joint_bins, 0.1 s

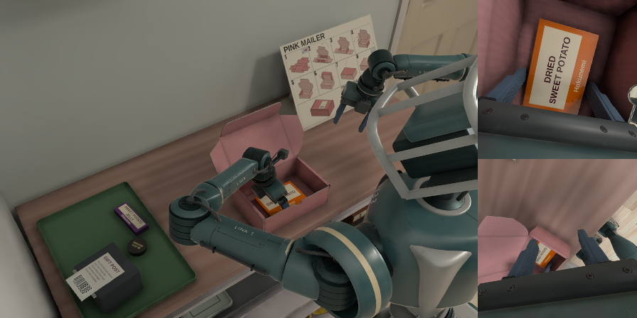R joints 118 56 -104 114 -77 80 104, 442 -210 201, 20 14 -97, -71 -66 -24, 65. L joints 88 31 -102 99 -84 58 -26, 451 35 21, -1 -35 -94, -100 1 0, 98. Torso joints 372. Base. Camera -245 635 1021, 61 -41 -68, -56 -83 0

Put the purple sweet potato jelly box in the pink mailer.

128 128 128 128 128 128 128 151 131 129 130 130 130 131 129 228 128 128 128 128
